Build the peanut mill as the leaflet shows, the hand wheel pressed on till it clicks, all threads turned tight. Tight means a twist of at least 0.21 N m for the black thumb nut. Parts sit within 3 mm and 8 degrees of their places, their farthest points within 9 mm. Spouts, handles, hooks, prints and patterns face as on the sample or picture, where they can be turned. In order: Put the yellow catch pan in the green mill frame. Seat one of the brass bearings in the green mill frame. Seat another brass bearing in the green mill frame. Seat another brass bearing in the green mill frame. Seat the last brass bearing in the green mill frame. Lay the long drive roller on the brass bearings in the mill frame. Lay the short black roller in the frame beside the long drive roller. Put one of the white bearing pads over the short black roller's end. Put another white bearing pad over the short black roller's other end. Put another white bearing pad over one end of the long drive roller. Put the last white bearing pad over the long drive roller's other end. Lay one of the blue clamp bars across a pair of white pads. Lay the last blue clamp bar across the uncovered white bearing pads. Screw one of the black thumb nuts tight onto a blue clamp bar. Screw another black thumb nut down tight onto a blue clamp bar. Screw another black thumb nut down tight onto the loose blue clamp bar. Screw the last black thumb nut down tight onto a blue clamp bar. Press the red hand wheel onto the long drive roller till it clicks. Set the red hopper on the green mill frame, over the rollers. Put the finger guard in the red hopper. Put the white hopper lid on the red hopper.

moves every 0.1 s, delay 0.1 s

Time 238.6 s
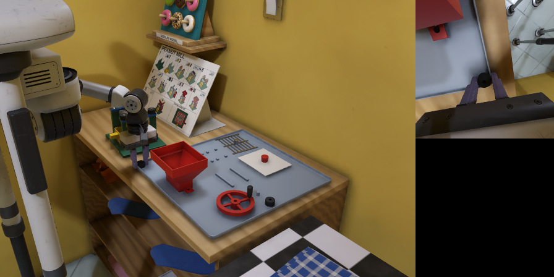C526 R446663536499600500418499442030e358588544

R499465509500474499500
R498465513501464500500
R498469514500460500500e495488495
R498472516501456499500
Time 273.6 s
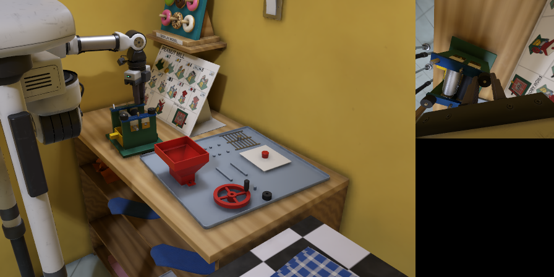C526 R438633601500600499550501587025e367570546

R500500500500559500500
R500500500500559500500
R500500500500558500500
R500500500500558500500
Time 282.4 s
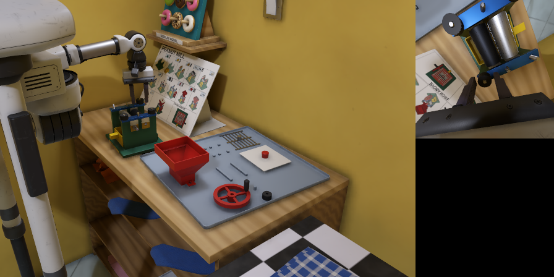C526 R438633601500600499404499471039e365583548

R507477493500494500500
R519478481500484500500e506491502
R530486470500475500503e510492504
R537496463500469500500
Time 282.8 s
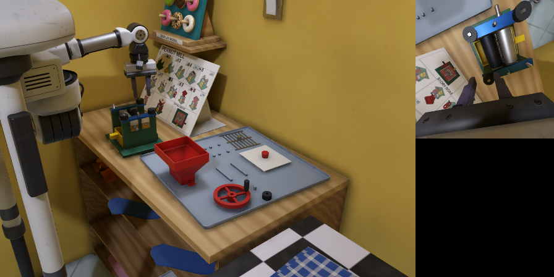C526 R442625596500600499410500457039e367580549

R541505459500465500500
R542508458500464500500
R542509458499464500500
R541509459499464500500
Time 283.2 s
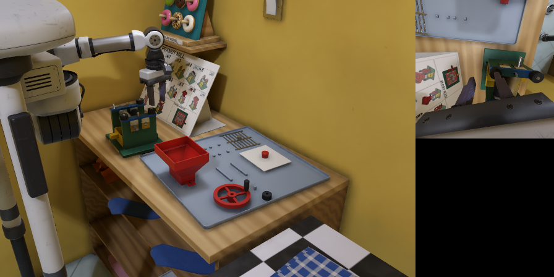C526 R459627579499600500440500420042e373577551

R542509459500464500500
R542509459500465499500
R542509458500465499500
R541509459500464500500
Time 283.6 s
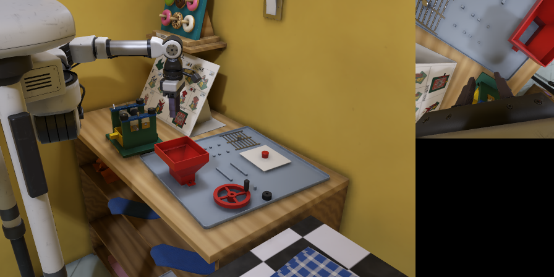C526 R476630562499600500485500401042e385574555

R541508459500464500500
R542508459500464499500
R541508458500464499500
R541509458499464500500
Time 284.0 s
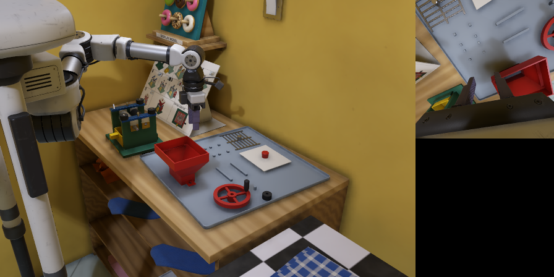C526 R493634546499600500535501406042e402570557

R542508459499464500500e550498498
R542507459500464500500e551498495
R542506458501465499500
R542505458500465499500
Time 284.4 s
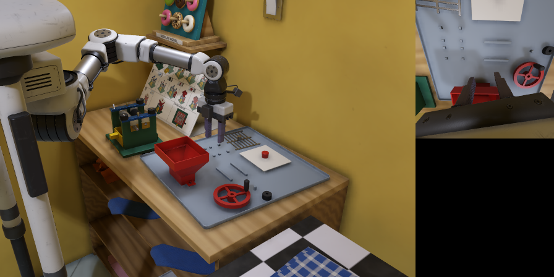C526 R510637528499600500576501435042e423568556

R542503459500464499500
R542502459500464500500
R541504458500463500500
R541508458500462500500
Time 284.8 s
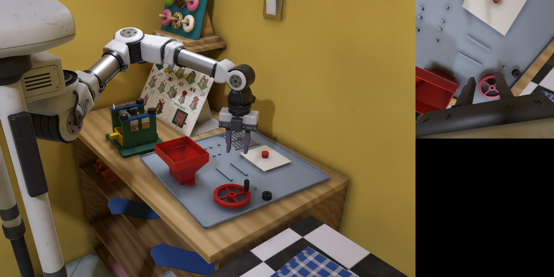C526 R527639511499600500598501479042e444566549

R539516461500461499500
R536526465500461499500
R529531472500465500500
R520529481500472500500
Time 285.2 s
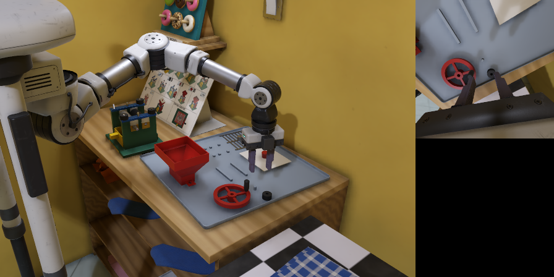C526 R542646496499600500594501533042e463568538

R511521489500482499500
R504510496500492499500
hold
R500500500500500500500
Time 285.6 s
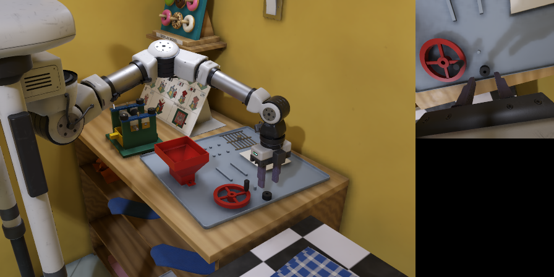C526 R546654492499600500585501553042e470572534

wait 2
R499509500
R499518500
R500524500
R501523500
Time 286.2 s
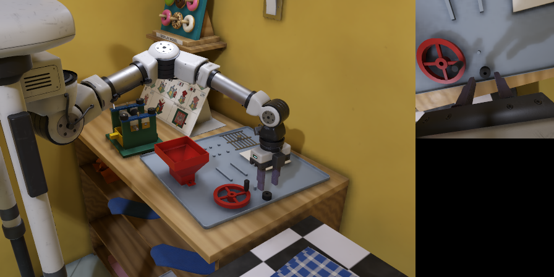C526 R546657492499600500585501553042e471574534

R500518500
R499512501
R500506501
R500502500
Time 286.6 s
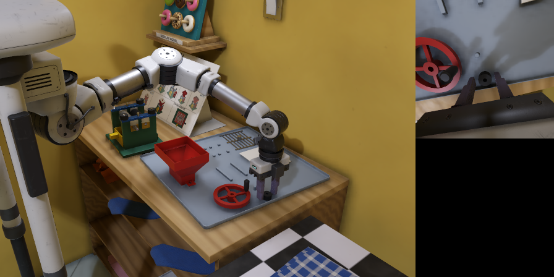C526 R546665492499600500585501553042e472578533

hold
R500500500500500500460
R500500500500500500460
R500500500500500500460
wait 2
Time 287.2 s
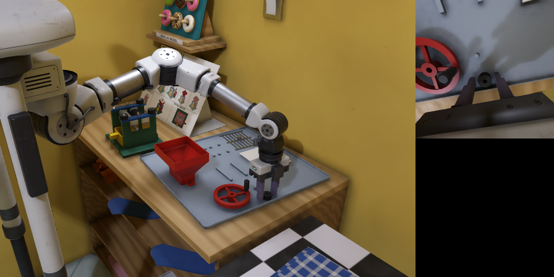C526 R546665492499600500585501553042e472578533

R500500500500500500467
hold
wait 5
R500491500
R499481500
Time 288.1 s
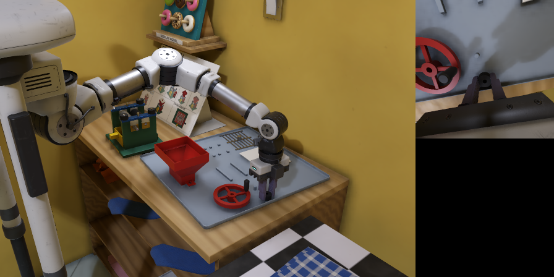C526 R546665492499600500585501553025e472578533

R497467502500498500500
R493457505500495500500
R487451510500492500500
R480452515500490500500
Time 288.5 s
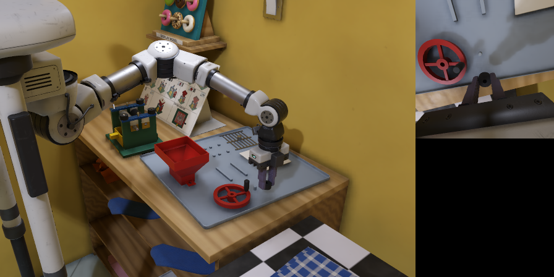C526 R545653493499600500583500555025e469571534

R471459521500491501500
R464469526500493501500
R458482531500494501500
R455491533499495500500e451493526
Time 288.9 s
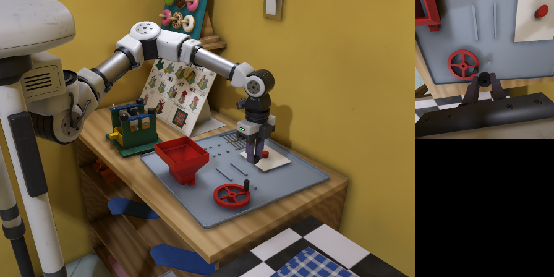C526 R534636501499600500576500565025e456559540

R454496534499495500500e449504528
R453498534500494500500e448502522
R453499534500492501500e447498514
R453497533500491501500e447494509
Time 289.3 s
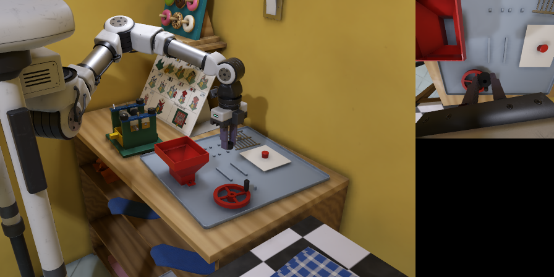C526 R515634515500600500571500571025e435558550

R454496533500490501500e446503509
R454496534500489501500e443511509
R454495534500487501500e444509504
R454494534500487500500
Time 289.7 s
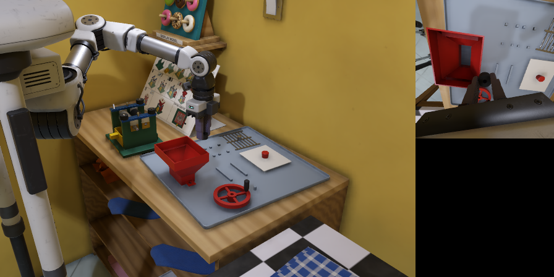C526 R496632528499600500560501580025e412559554

R454494533500486500500
R454494533500485500500
R454494533500484501500
R454494533500484501500e453498483
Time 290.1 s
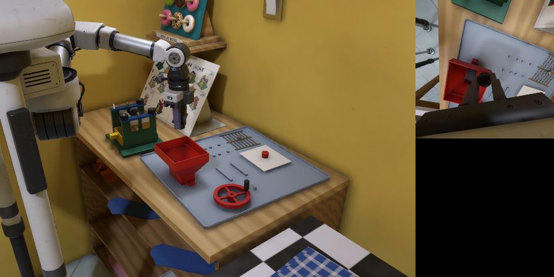C526 R477630542500600499543501590025e389558552

R454493533500483501500e456499482
R454493534500483500500e459499480
R454493534500482500500e462497478
R454494534501482501500e466500479
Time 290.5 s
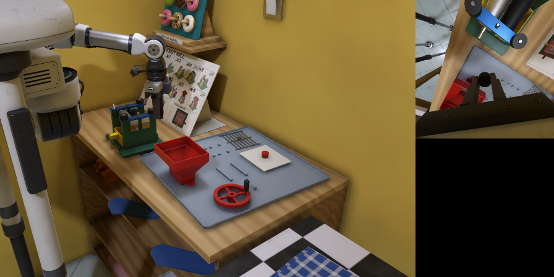C526 R459627555500600499520501598025e370557544

R454494534501482501500e470499479
R454494533500483500500e473499479
R454493533500484500500e477500481
R454494533500486501500
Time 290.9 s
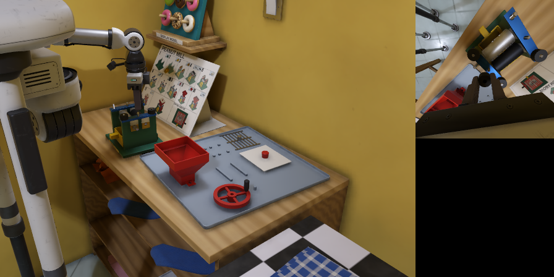C526 R440624569500600499495501600025e357557536

R455494533500488501500
R457496532500489500500
R465501525500491500500
R476507517501494500500
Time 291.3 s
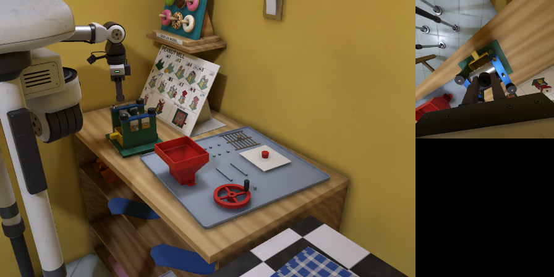C526 R422622583500600499477501597025e350558529

R489508508501497501500
R497506503
hold
R500502500
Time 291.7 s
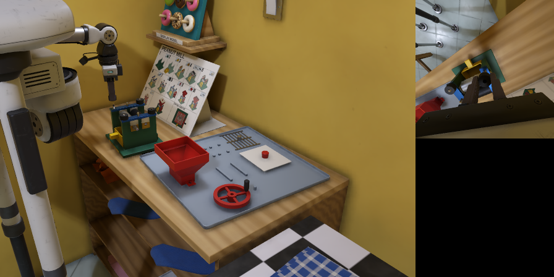C526 R415624587499600499471500596025e348559528

hold
hold
hold
R501506500
R501511500
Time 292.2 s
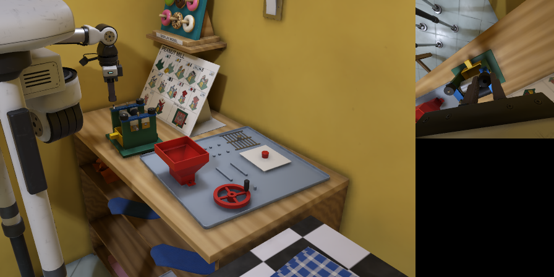C526 R415625587499600499471500596025e348559529

R501513499500500499500
R501511500
R500510500
R500510500
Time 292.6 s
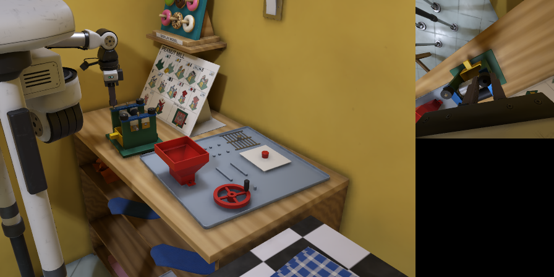C526 R415629587500600499471501596025e348561529

R500507500
hold
hold
R500502499499523500500
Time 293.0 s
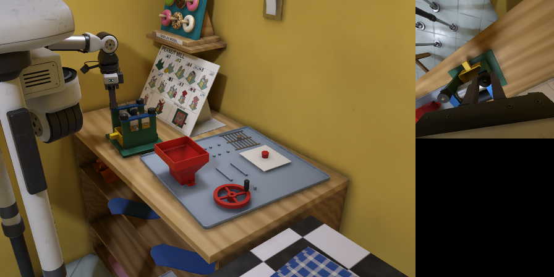C526 R415632587500600500471500596025e348562530

R500502499499546500500e497515503
R500502499499558500500
R500502499499559500500
R500502499499559500500
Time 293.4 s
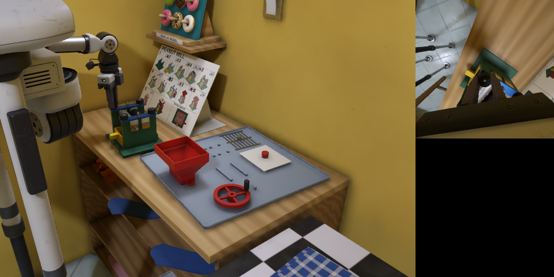C526 R415632587500600499531501595025e347566530

R500502499499559500500
R500502499500560500500
R500502499500560501500
R500502499500559501500
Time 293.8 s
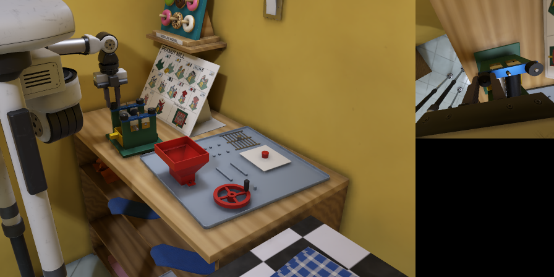C526 R415632587500600499591501542025e346571531

R500502499500559500500
R500502499499560500500e499515503
R500502499499560501500
R499502499500559500500
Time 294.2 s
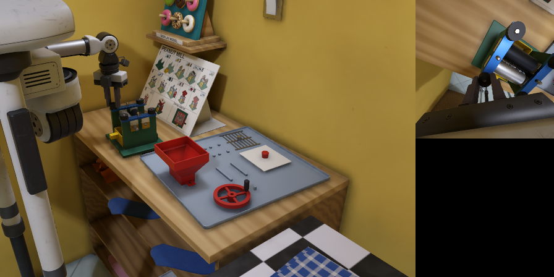C526 R416632587499600499592500462025e345575532

R499502499500559500500
R499502499500559501500
R499502499500560501500
R499502499500560501500
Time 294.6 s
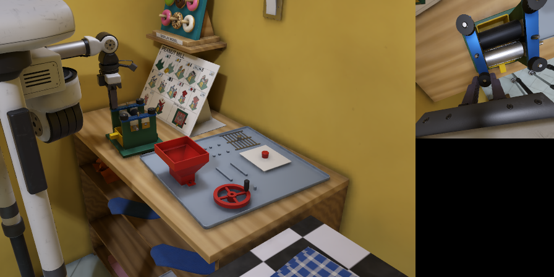C526 R416632587500600500535500406025e345579532

R499502499500559501500
R499502499500559501500
R499502499500560501500
R499502500500560500500
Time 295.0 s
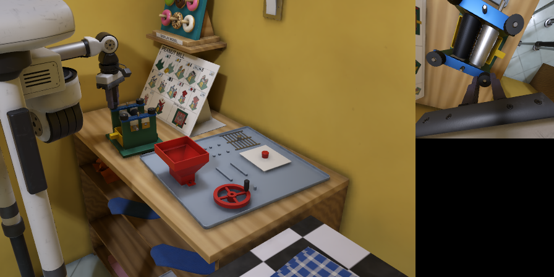C526 R416632587500600500454500411025e345581533

R499502500500559500500e500510501
R499502500500559500500
R500502500500559500500
R500502500500559500500
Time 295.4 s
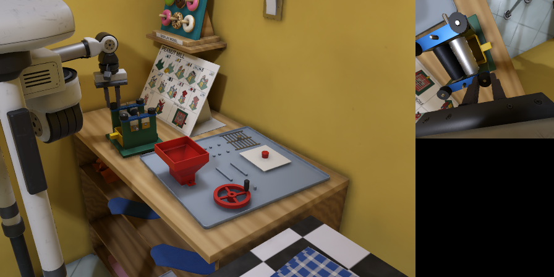C526 R415632587500600499404500473025e345584533

R500502500500560500510
R500502500500560500500
R500502500500556500500
R500502500500536500500
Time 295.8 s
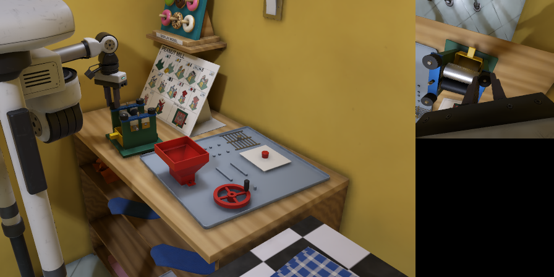C526 R415632587500600499415500553031e345586533

R500500500500515500500
hold
hold
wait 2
R500500500500477500500
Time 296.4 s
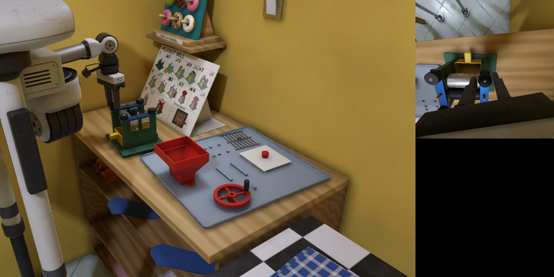C526 R416632587500600499429500570035e345587533

R500500500500454500500
R500500500500442500500e499499499
R499500500500441500500
R499501500500441500500
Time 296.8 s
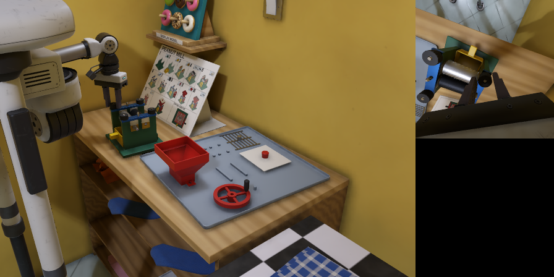C526 R416632587500600499404500527035e345586533

R500500500500441500500
R500500500500441500500
R500500500500441500500
R500500500500441500500
